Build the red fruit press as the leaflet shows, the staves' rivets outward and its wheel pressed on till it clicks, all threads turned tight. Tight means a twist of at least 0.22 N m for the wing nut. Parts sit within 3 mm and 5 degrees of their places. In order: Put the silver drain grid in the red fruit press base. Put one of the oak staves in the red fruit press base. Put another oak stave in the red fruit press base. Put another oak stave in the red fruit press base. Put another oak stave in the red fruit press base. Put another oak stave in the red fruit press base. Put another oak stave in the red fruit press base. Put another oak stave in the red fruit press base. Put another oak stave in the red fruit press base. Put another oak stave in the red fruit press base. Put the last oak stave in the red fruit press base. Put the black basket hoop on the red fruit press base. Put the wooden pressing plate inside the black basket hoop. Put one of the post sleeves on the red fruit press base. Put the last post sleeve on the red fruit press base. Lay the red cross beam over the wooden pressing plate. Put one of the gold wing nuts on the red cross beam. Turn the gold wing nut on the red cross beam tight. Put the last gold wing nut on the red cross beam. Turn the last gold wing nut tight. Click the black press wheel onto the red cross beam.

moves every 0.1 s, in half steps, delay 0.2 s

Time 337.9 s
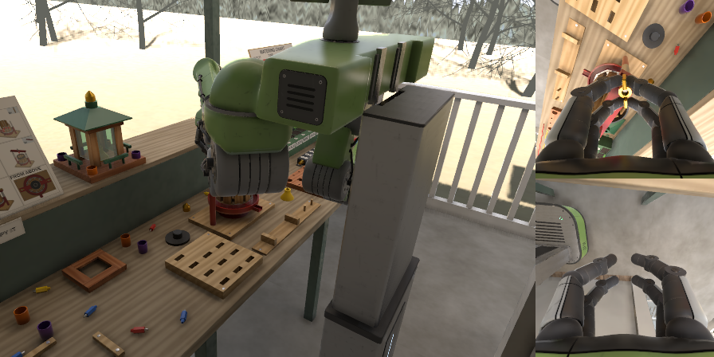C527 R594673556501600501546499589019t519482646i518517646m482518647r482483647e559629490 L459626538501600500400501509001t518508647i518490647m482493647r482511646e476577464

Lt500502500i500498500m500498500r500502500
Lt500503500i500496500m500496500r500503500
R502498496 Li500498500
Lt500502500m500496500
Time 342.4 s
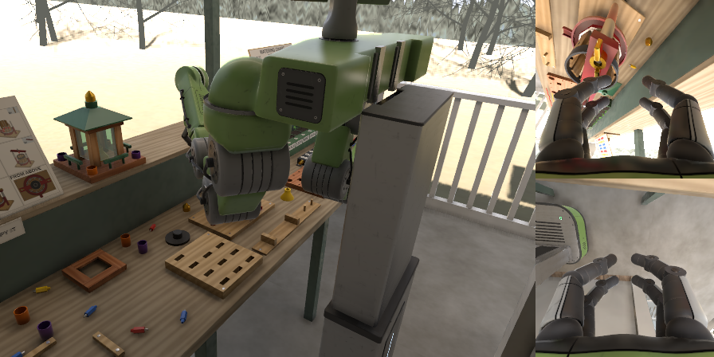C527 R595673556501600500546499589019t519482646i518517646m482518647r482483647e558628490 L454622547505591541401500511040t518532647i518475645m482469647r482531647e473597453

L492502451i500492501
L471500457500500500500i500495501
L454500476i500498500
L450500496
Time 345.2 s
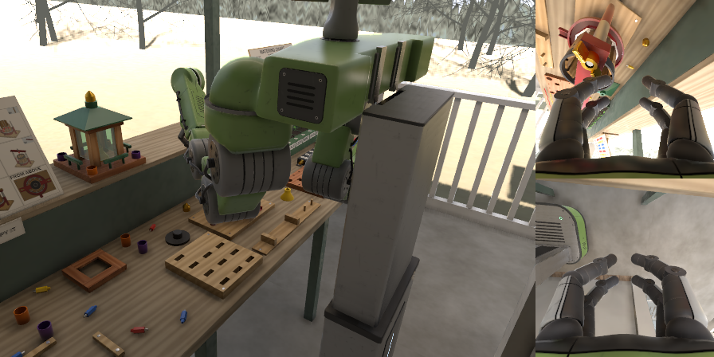C527 R595673556501600501546499589019t519482646i518517646m482518647r482483647e558628489 L448623548505591541401500511042t518532647i518473646m482469647r482531647e470596454

L505476496497498501500t500487499i500509500m500512500r500488500
L510478489490494502500t500494500i500506500m500511500r500489500
L518490483483488502500t500495500i500504500m500505500r500495500
L526496477472482501500t500497499i500505499m500504499r500496499
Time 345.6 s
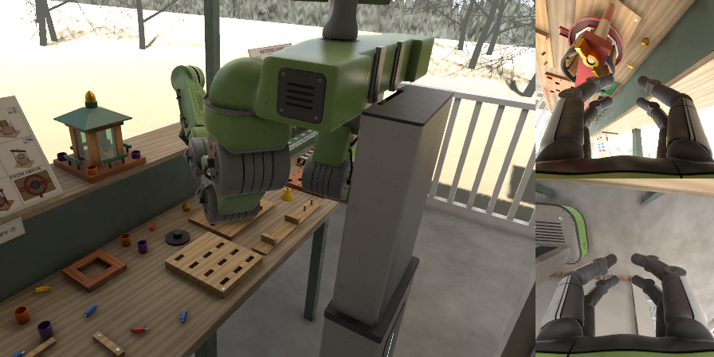C527 R595673556501600500546499589019t519482646i518517646m482518647r482483647e559628490 L449621548504591541401500510028t518523647i518478647m482476647r482524647e470594455

L532500474463478501500t500488496i500516494m500515494r500486494
L536502471460476499500t500499500i500501500m500501500r500499500
L533504472462476498500i500496502
L526510477471482498500
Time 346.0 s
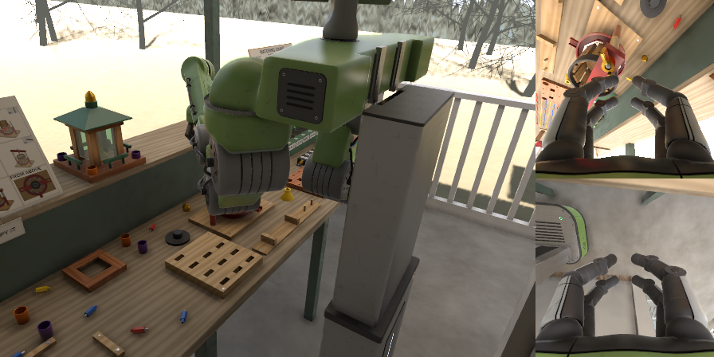C527 R595673556501600501546499589019t519482646i518517646m482518647r482483647e559628489 L453620543500597523400500498012t518515645i518487645m482485645r482515645e474586459

L517516482480488499500
L509524487
L504524493496498498500t500498500i500504500m500502500r500498500
L500516496t500495500i500506500m500505500r500496500
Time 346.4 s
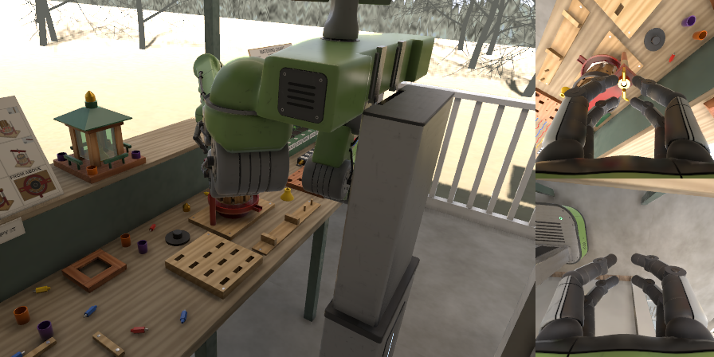C527 R595673556501600500546499589019t519482646i518517646m482518647r482483647e558628489 L459624538499600501401499484018t518517646i518483647m482483646r482517646e477578464

L499504497r500496500
Lt500495500i500506499m500505500r500496500
Lt500495500i500506499m500505500r500496500
Lt500495500i500505500m500505500r500495500
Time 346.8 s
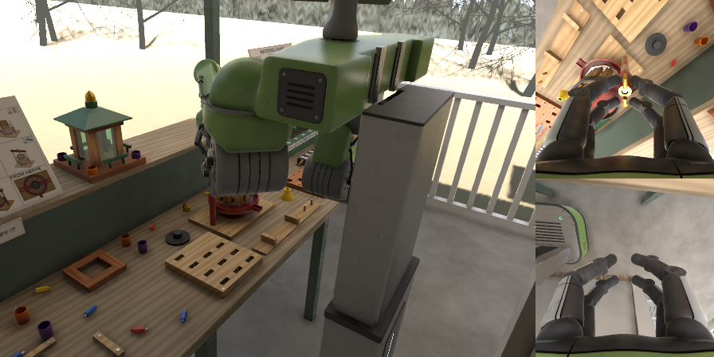C527 R595673556501600501546499589019t519482646i518517646m482518647r482483647e558628489 L459627538500600500401500484009t518513646i518488647m482486647r482514646e476579464

Lt500501500i500500499m500505500r500495500
Lt500501500i500500499m500505500r500499500
Lt500489495i500516493m500514493r500486494
Lt500478489i500530484m500527483r500472484
L500500496500502500500t500472483i500538474m500537473r500462474
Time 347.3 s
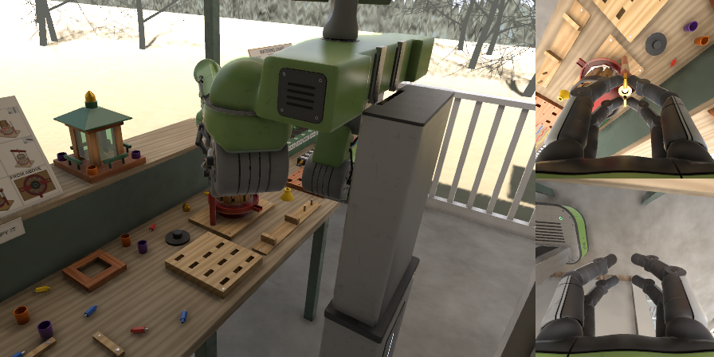C527 R595673556501600501546499589019t519482646i518517646m482518647r482483647e558628489 L459627538500600500401500484004t518511647i518490646m482492647r482511647e476579464

L500498496500514500500m500536474
L500498496502526501500m500535475r500464475
L500498496502542501500t500474484
L500498496500550500500
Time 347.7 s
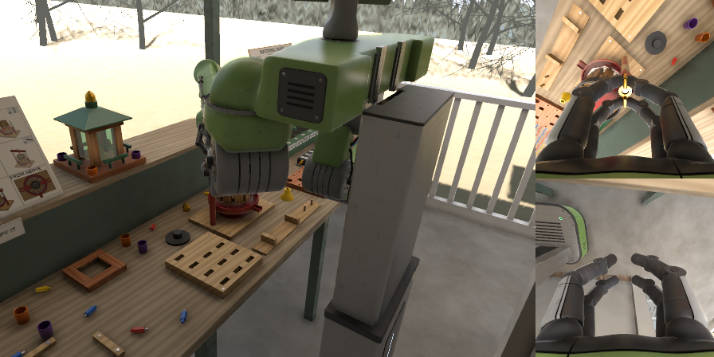C527 R595673556501600500546499589019t519482646i518517646m482518647r482483647e558628489 L459627538500600500400500490000t519508646i518493646m482493646r482509646e476579464

L500498496500544500500e501498503
L500498496502534501500e502508501
L500498496502530501500
L500498496500534500500
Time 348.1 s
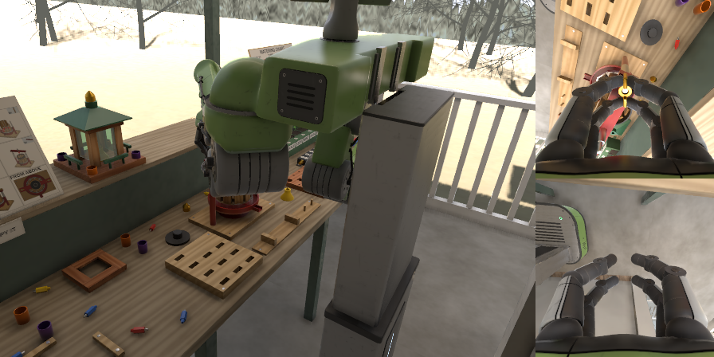C527 R595673556501600500546499589019t519482646i518517646m482518647r482483647e558628489 L459627538500600500402500521000t519508646i518493646m482493646r482509646e476578464

Re501498503 L500498496500548500500e498502504
L499498497500560500500
L500498496501558498500
L500498496503548499500
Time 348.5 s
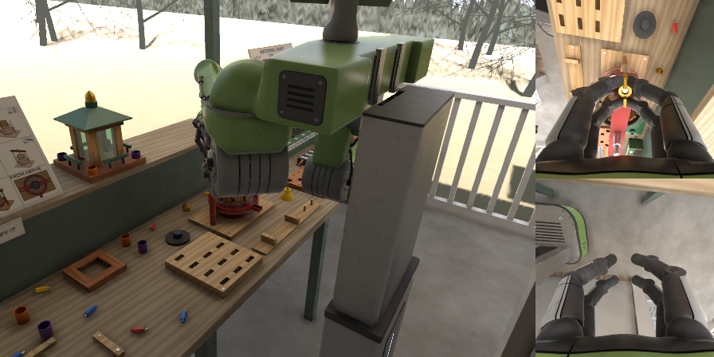C527 R595673556501600500546499589019t519482646i518517646m482518647r482483647e558628489 L459627538500600500416500555000t519508646i518493646m482493646r482509646e476578464

Re501498503 L499498497502536501500e501506503
L501498498500528500500
L501498498500534500500e501502503
L499498497501550498500
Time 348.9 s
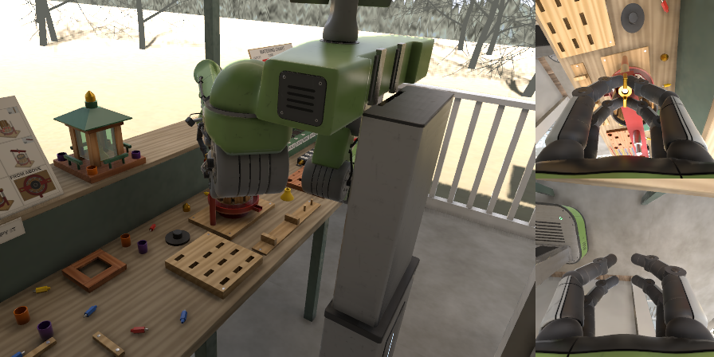C527 R595673556501600500546499589019t519482646i518517646m482518647r482483647e558628489 L459627538500600500434500575000t519508646i518493646m482493646r482509646e476578463

Re501498503 L499498497502568501500e499504502
L499498497502578501500
L501498498500574500500
L501498498501562498500
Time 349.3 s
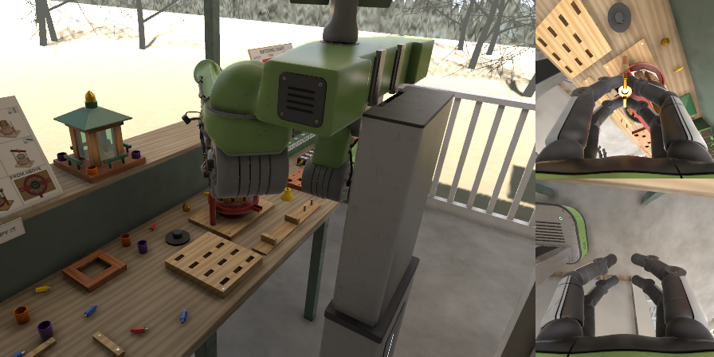C527 R595673556501600501546499589019t519482646i518517646m482518647r482483647e558628489 L459627538500600500475500597000t519508646i518493646m482493646r482509646e476578464

L501498498501544498500
L501498498500530500500
L501498498500530500500
L501498498503536499500
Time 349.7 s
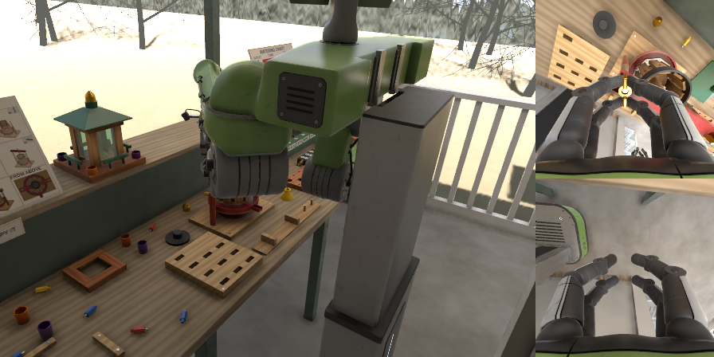C527 R594673556501600501546499589019t519482646i518517646m482518647r482483647e558628489 L459627538500600499510501600000t519508646i518492646m482493646r482509646e476575464

L501498498503536499500i500538473m500535476
L501498498500534500500
L501498498500532500500
L501498498500532500500
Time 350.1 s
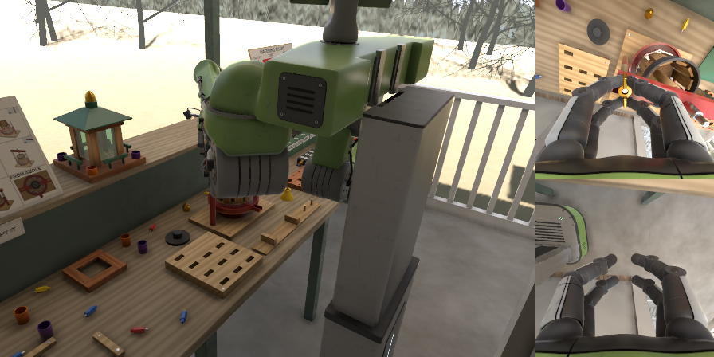C527 R595673556501600501546499589019t519482646i518517646m482518647r482483647e558628489 L459627538500600500531500595000t519508646i518492646m482493646r482509646e476575463

L501498498501546498500
L501498498501562498500
L501498498500568500500
L501498498500566500500
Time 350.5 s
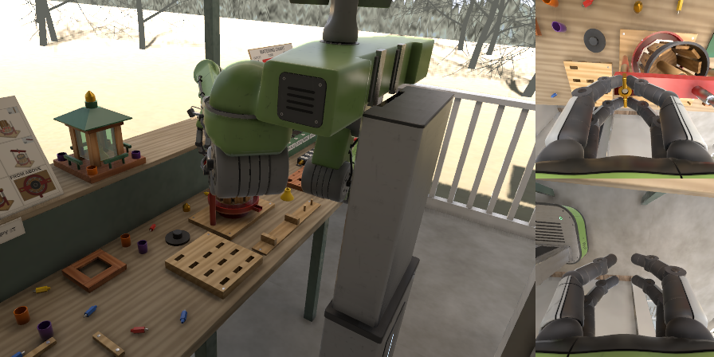C527 R595673556501600501546499589019t519482646i518517646m482518647r482483647e558628489 L459627538500600500557500582000t519507645i518492646m482494646r482509646e476572463

L501498498500554500500t500476486m500532478
L501498498501538498500
L503498499501520498500
hold
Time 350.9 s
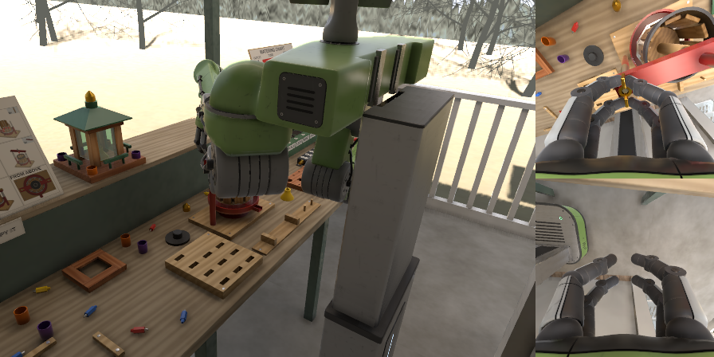C527 R595673556501600501546499589019t519482646i518517646m482518647r482483647e558628489 L459627538500600499585500553000t519506645i518490646m482496645r482511646e476571463

L503498499500504500500
Lt499478486i500541471m500530479
L503498499500502500500t499483490i500533480m500524485r500469483
Re502498501 L501498498500494500500t500494497i500513495m500509496r500489496e501516503
Re500496500 L501498498500484500500t500501500i500500501m500499500r500500501e500528504
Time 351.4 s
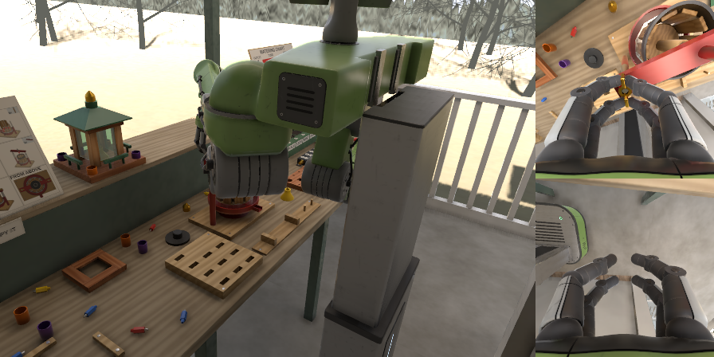C527 R595673556501600501546499589019t519482646i518517646m482518647r482483647e558628489 L459627538500600500587500549000t519505645i518490646m482496645r482511646e476571463

L503498499500480500500t500501500i500499500r500501500
Re500496500 L503494499500480500500t500501499i500498499m500499499r500502499e500520504
L501480498t500501499i500498499m500500499r500503499
Re502498501 L502464496502494501500t500505500i500495500m500496499r500506500e500496504
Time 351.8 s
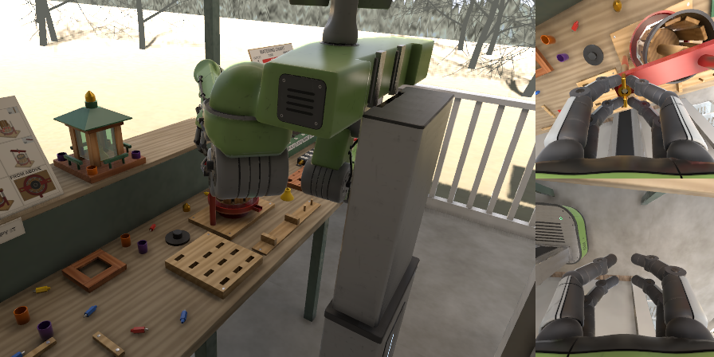C527 R595673556501600501546499589019t519482646i518517646m482518647r482483647e558627489 L459627538500600499581500558004t519508646i518488647m482492647r482512647e476575464

L499444493t500509500i500494500m500492499e498480504
L496444486t500507501i500496500m500492500r500503500e496478503
L485460476e489486494
L473488465t500504501i500497500m500495501r500503500e487504482
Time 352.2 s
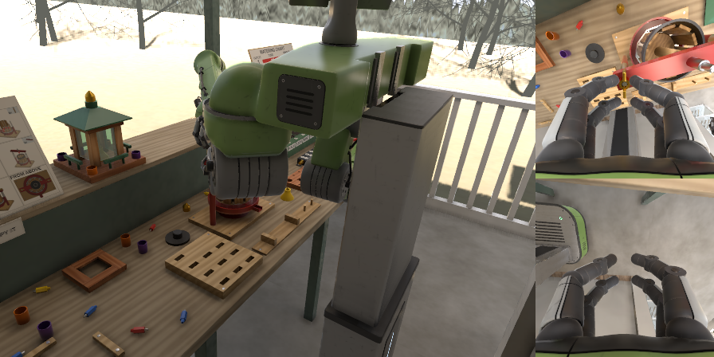C527 R595673556501600500546499589019t519482646i518517646m482518647r482483647e558627489 L459619538499600500579500562016t519515646i518483646m482486646r482517647e476574464

Re501498503 L459516449498498499500t500509500i500492500m500491500r500508500e481526467
L448536436t500511500i500489500m500489500r500511500
L441548428
L436552423498498499500
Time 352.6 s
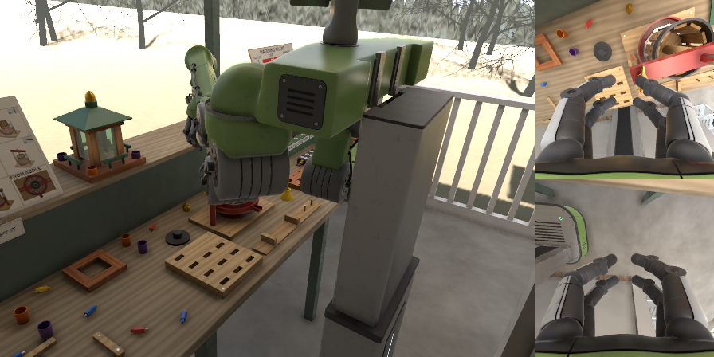C527 R595673556501600500546499589019t519482646i518517646m482518647r482483647e558626489 L450619528500600500578500562033t519525646i518476646m482476646r482524646e473578457

L437554422
L437554422
L436554423500498500500
L435554422
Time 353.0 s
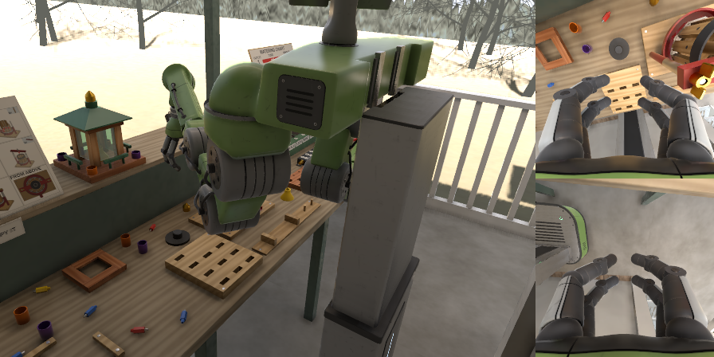C527 R595673556501600500546499589019t519482646i518517646m482518647r482483647e558626489 L437630513500600500578500563042t519529646i518471646m482471646r482529646e468589445

L435554422497498501500
L436552423497498501500
L436552425
L439556427500498500500
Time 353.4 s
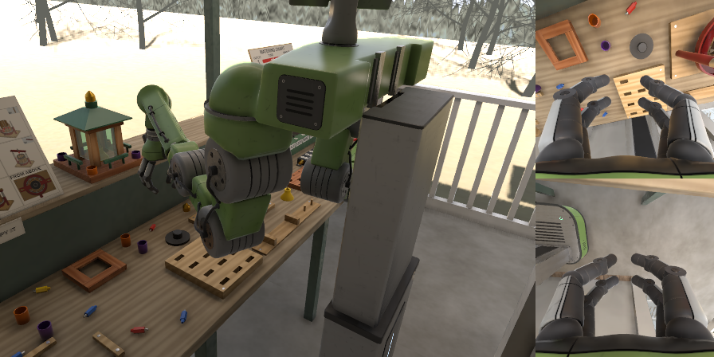C527 R595673556501600500546499589019t519482646i518517646m482518647r482483647e558626489 L423641497500600500577500564042t519529646i518471646m482471646r482529646e464598434

L454562442
L469564461
L484552478
L494536490
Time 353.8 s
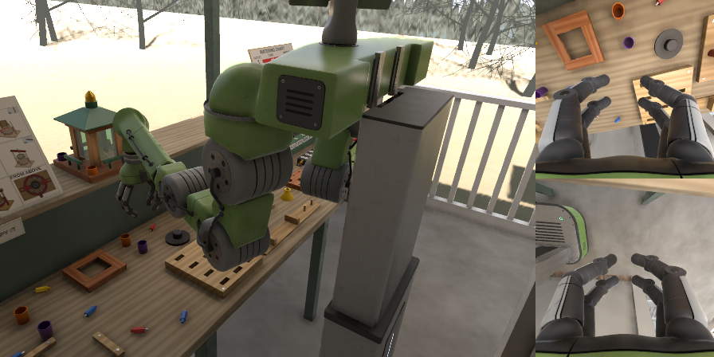C527 R595673556501600501546499589019t519482646i518517646m482518647r482483647e558626489 L413654486500600500576499565042t519529646i518471646m482471646r482529646e461606427

L500518496
L501506498
hold
hold
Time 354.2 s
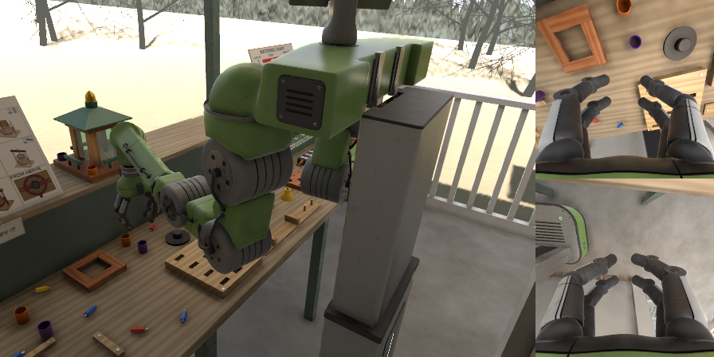C527 R595673556501600500546499589019t519482646i518517646m482518647r482483647e558626489 L412659485500600500576500565042t519529646i518471646m482471646r482529646e461609427

hold
hold
hold
L503498499
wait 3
L499500497 B500497500
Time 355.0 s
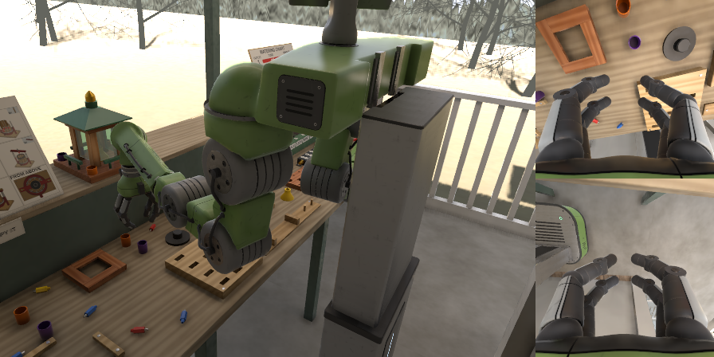C527 R595673556501600500546499589019t519482646i518517646m482518647r482483647e558626489 L412659485500600500576500565042t519529646i518471646m482471646r482529646e462609427

B500488500
B500475500
B500462501
B499454501
B499449501
